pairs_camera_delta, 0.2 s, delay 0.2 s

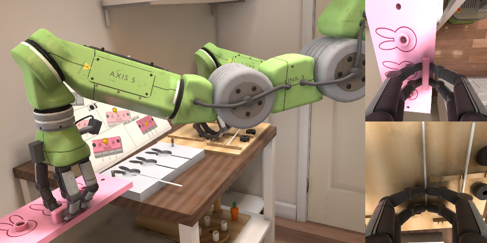R 97 54 1110, 7 95 29, 82 11 -56, 0, tips 18 -8 131, 18 7 131, -18 7 131, -18 -7 131. L -194 147 604, 5 95 32, 83 14 -54, 7, tips 18 11 145, 18 -12 146, -18 -12 146, -18 11 146. Base. Camera 396, -7 -95 -30

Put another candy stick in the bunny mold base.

R: position x=-13 y=-27 z=-43 rotation rx=-0.8 ry=-11.1 rz=-3.4 thumb thumb_x=+0 thumb_y=+3 thumb_z=-3 index index_x=+0 index_y=-7 index_z=-4 middle middle_x=+0 middle_y=-7 middle_z=-4 ring ring_x=+0 ring_y=+7 ring_z=-5 | L: position x=+0 y=-1 z=+0 rotation rx=+0.1 ry=-0.1 rz=+0.2 grip=-7 thumb thumb_x=+0 thumb_y=-30 thumb_z=-19 index index_x=+0 index_y=+48 index_z=-40 middle middle_x=+0 middle_y=+48 middle_z=-40 ring ring_x=+0 ring_y=-43 ring_z=-30 | base forward=+0 left=+0 turn_left=+0.0
